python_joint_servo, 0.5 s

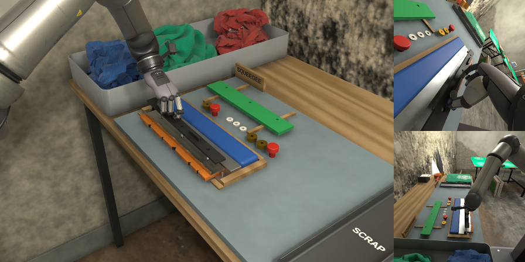R joints 125 -8 34 89 -56 -76 154, 471 -35 70, 0 0 -100, 0 -100 0, 23, tips 13 15 91, 14 63 92, 6 38 53, -8 35 47. Torso joints 748. Base. Camera 85 -756 582, 44 69 -57, 83 -55 -3
arm.servo_j([2.183, -0.145, 0.586, 1.549, -0.974, -1.324, 2.681])
arm.gripper.move(0.023)
arm.move_thumb(0.013, 0.015, 0.091)
arm.move_index(0.014, 0.063, 0.092)
arm.move_middle(0.006, 0.038, 0.053)
arm.move_ring(-0.008, 0.035, 0.047)
torso.move(0.748)
base.move(0.000, 0.000, 0.000)

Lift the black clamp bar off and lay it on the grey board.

arm.servo_j([2.196, -0.139, 0.583, 1.559, -0.982, -1.325, 2.664])
arm.gripper.move(0.008)
arm.move_thumb(0.014, 0.031, 0.086)
arm.move_index(0.016, 0.046, 0.085)
arm.move_ring(-0.008, 0.036, 0.047)
